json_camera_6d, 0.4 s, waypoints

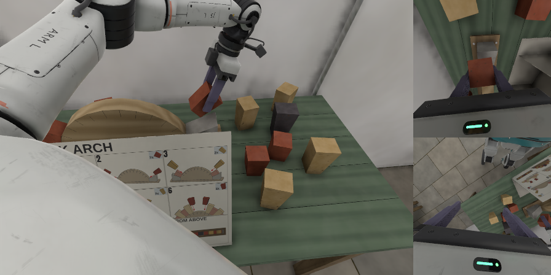R 326 3 171, 0 66 75, -82 -43 38, 128. L -4 -114 635, -34 66 66, 19 74 -64, 57. Base. Head 35 49. Camera 1368, 0 -66 -76
{"right": {"position": [0.326, 0.003, 0.171], "rotation": [-0.573, 0.618, -0.538, -0.819, -0.433, 0.376], "gripper": 0.128}, "left": {"position": [-0.004, -0.114, 0.635], "rotation": [0.920, 0.094, 0.380, 0.190, 0.741, -0.644], "gripper": 0.057}, "base": [0.000, 0.000, 0.000], "head": [0.610, 0.855]}

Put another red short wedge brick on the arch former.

{"right": {"position": [0.326, 0.003, 0.171], "rotation": [-0.574, 0.618, -0.537, -0.819, -0.433, 0.376], "gripper": 0.128}, "left": {"position": [-0.023, -0.074, 0.647], "rotation": [0.866, 0.267, 0.423, 0.088, 0.751, -0.655], "gripper": 0.047}, "base": [0.000, 0.000, 0.000], "head": [0.608, 0.855]}
